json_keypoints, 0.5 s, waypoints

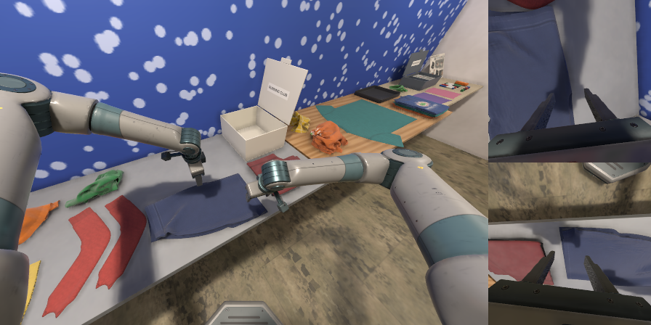R 542 -57 105, 38 12 -92, -32 95 -1, 75. L 638 216 128, 29 16 -94, 85 42 33, 74. Base. Head 0 43. Camera 139 -1 677, 73 0 -68, 0 -100 0
{"right": {"points": [497.1, -70.6, 215.7, 557.4, -101.4, 105.9, 527.5, -11.6, 105.0]}, "left": {"points": [603.3, 196.9, 241.2, 678.0, 235.7, 143.6, 598.5, 196.5, 112.4]}, "base": [0.0, 0.0, 0.000], "head": [0.001, 0.749]}

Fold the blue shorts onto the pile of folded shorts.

{"right": {"points": [497.5, 10.4, 225.6, 539.0, -22.9, 108.0, 496.5, 61.6, 107.2]}, "left": {"points": [620.2, 206.8, 230.8, 691.6, 205.5, 123.5, 600.5, 218.0, 103.9]}, "head": [-0.002, 0.750]}
